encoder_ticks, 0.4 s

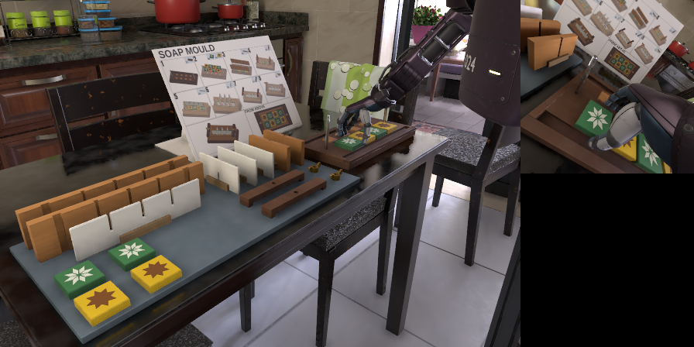R joints 80 124 -135 107 -18 -13 122, 158 -536 809, 13 7 -99, 73 -68 5, 61, tips 13 3 105, 18 76 105, 3 76 105, -10 76 102, -23 76 91. Torso joints 673. Base. Camera 349 471 1166, 4 -91 -42, -100 -4 -1
2960,3462,511,3267,1848,1900,3441,61,13,3,105,18,76,105,3,76,105,-10,76,102,-23,76,91,673,0,0,2048

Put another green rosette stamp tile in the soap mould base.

2807,3441,660,3346,1920,1863,3431,62,13,2,105,18,77,105,3,76,105,-10,77,102,-24,78,91,673,0,0,2048
